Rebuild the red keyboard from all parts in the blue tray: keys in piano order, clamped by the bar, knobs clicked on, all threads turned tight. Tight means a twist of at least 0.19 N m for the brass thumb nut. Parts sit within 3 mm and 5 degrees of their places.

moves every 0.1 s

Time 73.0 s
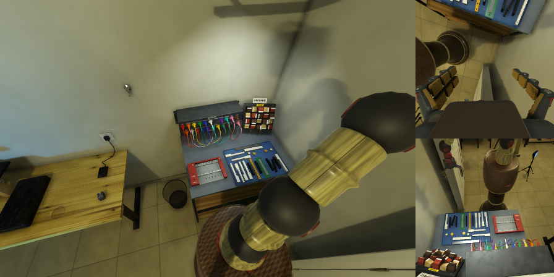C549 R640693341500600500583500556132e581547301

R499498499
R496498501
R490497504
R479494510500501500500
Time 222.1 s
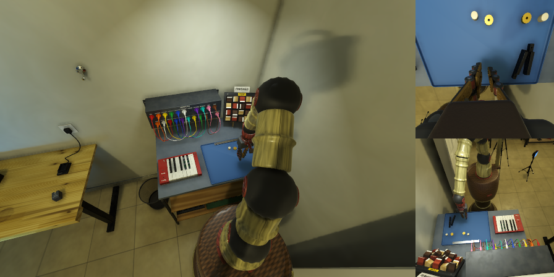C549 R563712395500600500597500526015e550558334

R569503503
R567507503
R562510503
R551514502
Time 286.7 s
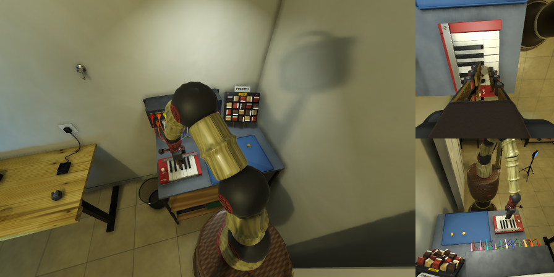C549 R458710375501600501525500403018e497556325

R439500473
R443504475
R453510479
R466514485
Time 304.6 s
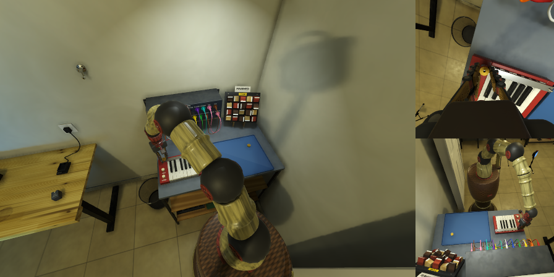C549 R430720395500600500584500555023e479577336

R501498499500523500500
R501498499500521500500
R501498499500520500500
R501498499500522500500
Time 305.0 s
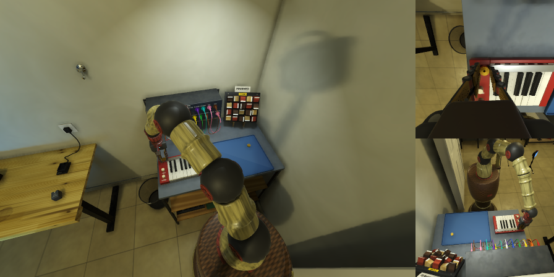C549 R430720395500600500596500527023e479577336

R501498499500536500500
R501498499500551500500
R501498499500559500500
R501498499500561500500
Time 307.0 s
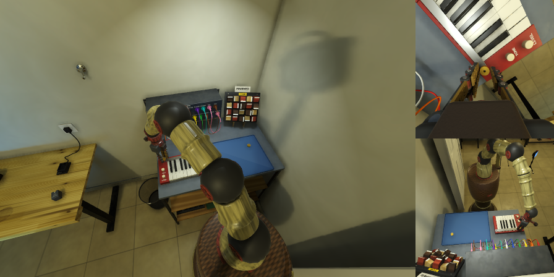C549 R429720395500600500473500404029e479578336

R501499500500438500500
R502499500500436500500
R502498499500436500500
R502497500500436501500
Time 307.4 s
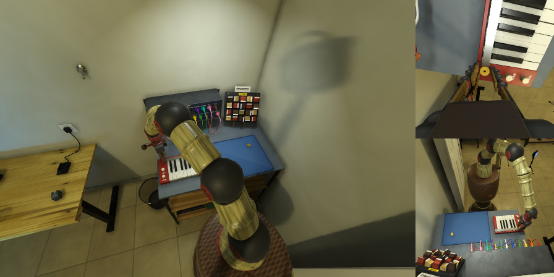C549 R430720395500600500556500417029e479578336

R501498500500435501500
R501498500500435500500
R502499500500435500500
R501498500500435500500
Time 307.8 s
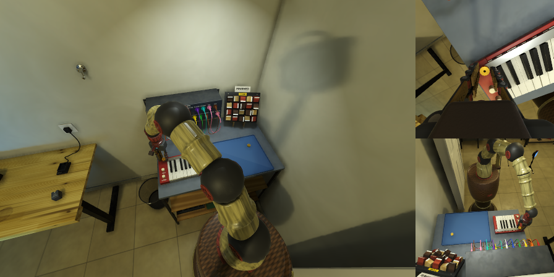C549 R429720395500600500600500492029e479578336

R502498500500436501500
R501498500500436501500
R502498500500436500500
R501499500500435500500
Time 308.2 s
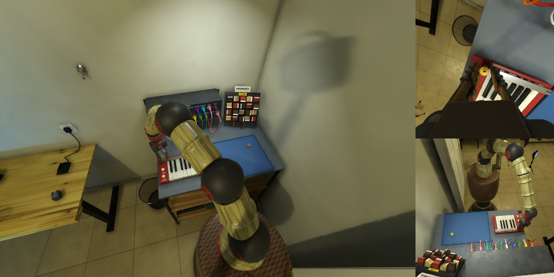C549 R430720395500600500570500572029e479578337

R501499499500435500500
R501498499500435501500
R501498499500435501500
R501498500501436501500
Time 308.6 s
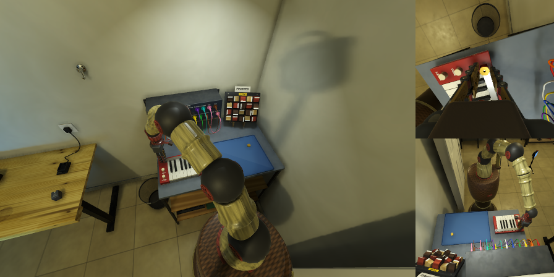C549 R429720395500600500487500599029e479578337

R501499499501436500500
R501498499500436500500
R501498499500435500500
R501498500500435501500
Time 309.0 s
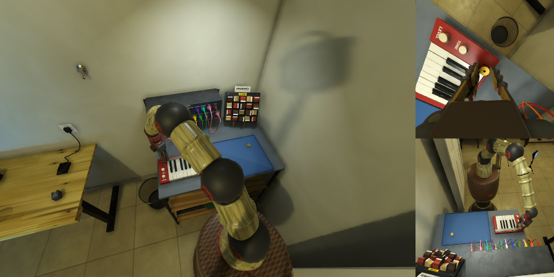C549 R429720395500600500422500562029e479578337

R502498499500435501500
R502498499500438500491
R501498499500450500500
R501499500500466500500
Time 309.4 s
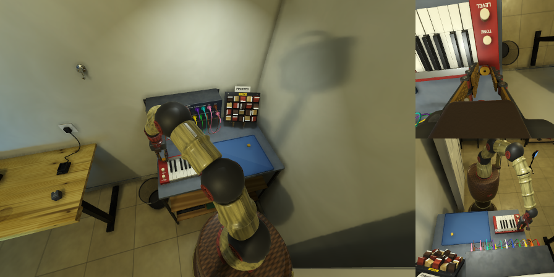C549 R429720395500600500402500480029e479578336

R501499500500482501500
hold
hold
hold
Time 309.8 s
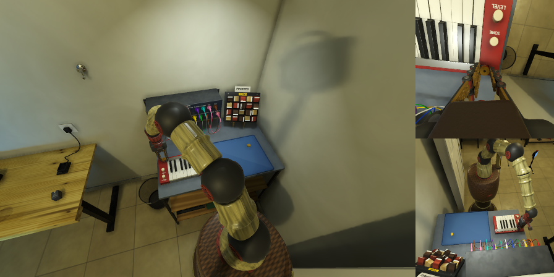C549 R429721395500600500409500459024e479578336

hold
R501497499500500500495
hold
hold
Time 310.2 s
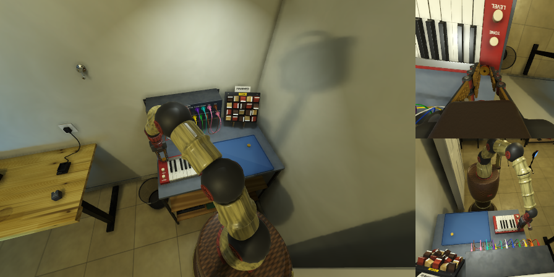C549 R429721395500600500409500459023e479578336

R501497499500510500500
R501497499500523500500
R501497500500541500500
R501497500500555500500
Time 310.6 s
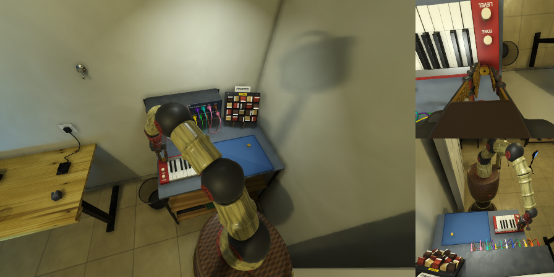C549 R429721394500600500403500477023e479578336

R501497500500563500500
R501497500500564500500
R501497500500564500500
R501497500500565500500
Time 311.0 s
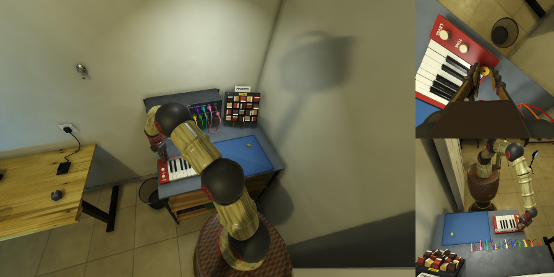C549 R429721395500600500426500567023e479578336

R501497500499565500500
R501497500499565500500
R501497500500565500500
R501497499500562500500
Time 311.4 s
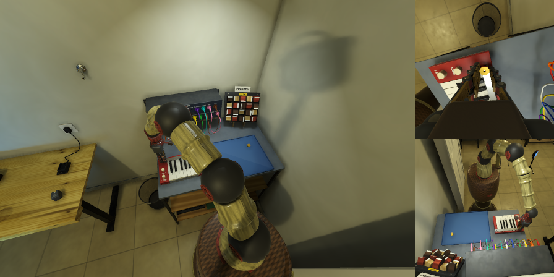C549 R429721395501600500506500600023e479578336

R501497499500548500500
R501497500500533501500
R501497500500524501500
R501497500500521500500
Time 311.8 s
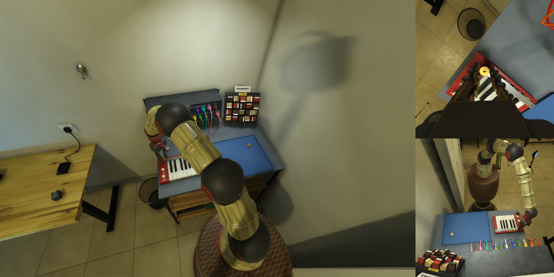C549 R430721395500600500556500583023e479578336

R501497500500521500500
R501497499500524500500
R501497499500538501500
R501497499500553500500
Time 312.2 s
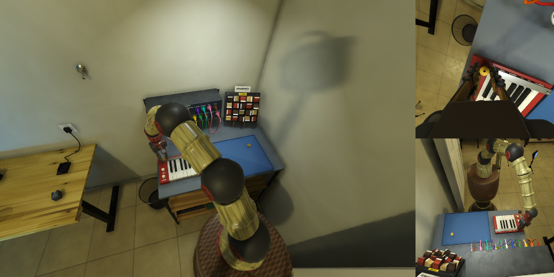C549 R430721395500600500582500557023e479578336

R501497499500562500500
R501497499500564500500
R501497499500565500500
R501497499500565500500
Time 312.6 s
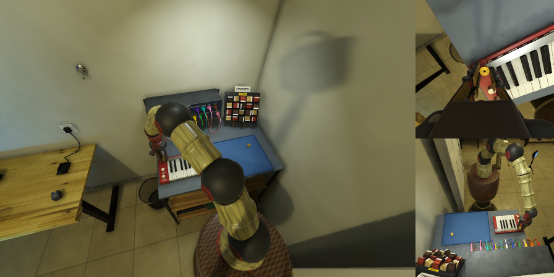C549 R430721395500600500597500474023e479578336

R501497499500565500500
R501497499500562500500
R501497500500548500500
R501497500500533500500
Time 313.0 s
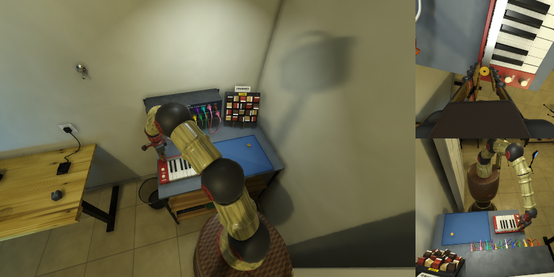C549 R430721394500600500547500412023e479578336

R501497500500523500500
R501497500500521500500
R501497500500521500500
R501497500500524500500
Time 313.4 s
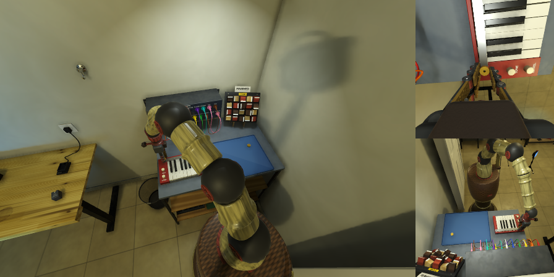C549 R430721395500600500518500402023e479578336

R501497500500538500500
R501497500500551500500
R501497500500548500500
R501497500500532500510
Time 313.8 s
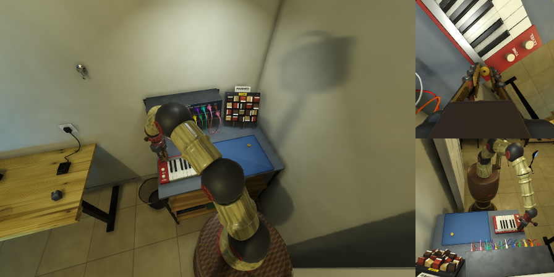C549 R430721395500600500460500408023e479578336

R501497500500508500506
R501497500500485500500
R501497500500461500500
R502498499500445500500
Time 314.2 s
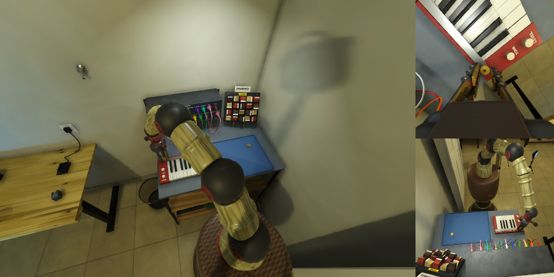C549 R429720395500600500473500404030e479578336

R503500498500437500500
R502499499500436500500
R501498500500436501500
R502498500500435501500
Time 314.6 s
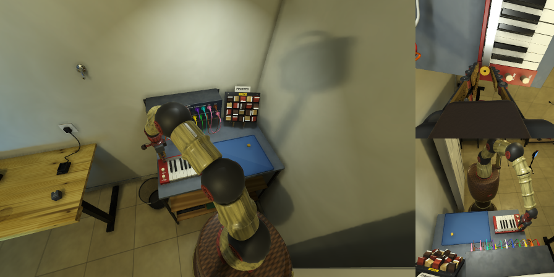C549 R429720395500600500546500411029e479578336

R502499499500435500500
R502498499500435500500
R501498500500436500500
R501498500500436501500
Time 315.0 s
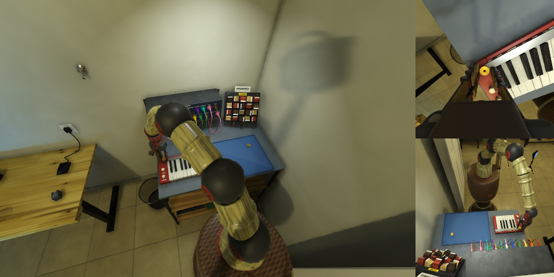C549 R430720395500600500600500492029e479578336

R501499500500436500500
R502498500500435500500
R501498500500435500500
R501498500500435501500
